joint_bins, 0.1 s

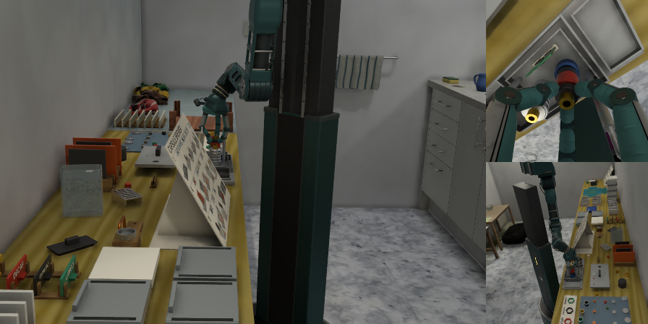R joints 123 7 92 41 -102 90, -42 -316 112, 1 0 -100, -90 43 -1, 23, tips 0 -20 152, 17 10 151, -17 10 152. Torso joints 836. Base. Camera 1470 1143 620, -72 -63 -27, -66 75 3

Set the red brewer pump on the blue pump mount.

128 128 127 128 129 127 15 128 128 128 128 128 128 128 128 128 128 128 128 128
